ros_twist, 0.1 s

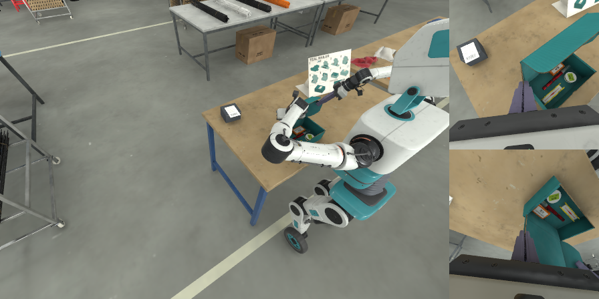R 450 -151 986, 46 30 -84, -52 85 2, 2. L 453 158 988, 45 -31 -84, -54 -84 2, 2. Base. Camera -42 863 1721, 53 -34 -78, -54 -84 -1

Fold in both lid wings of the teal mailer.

right_twist: {linear: {x: 0.000, y: 0.000, z: 0.000}, angular: {x: 0.04, y: 0.02, z: 0.00}}
right_gripper: {position: 0.042}
left_twist: {linear: {x: 0.001, y: 0.000, z: 0.000}, angular: {x: -0.05, y: 0.06, z: 0.00}}
left_gripper: {position: 0.042}
cmd_vel: {linear: {x: 0.000, y: 0.000}, angular: {z: 0.00}}
